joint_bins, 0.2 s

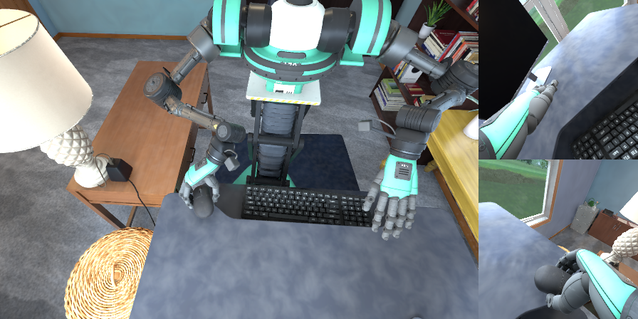R joints 48 43 -58 113 20 -106 123, 503 -212 350, 34 12 -93, 36 -93 1, 51, tips 15 15 124, 21 82 125, 4 81 125, -12 80 122, -27 79 109. L joints 48 68 -45 122 56 -75 43, 460 245 408, -3 0 -100, -100 9 3, 28, tips 55 -104 74, 26 -140 101, 5 -153 102, -17 -145 97, -40 -123 85. Torso joints 441. Camera 782 -63 966, -58 -9 -81, -14 99 -1

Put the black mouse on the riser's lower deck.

118 131 123 157 124 107 147 97 128 128 128 128 128 128 128 128 128 128 128 128 128 128 128 128 128 128 128 128 128 128 74 128 128 128 128 128 128 128 128 128 128 128 128 128 128 128 128
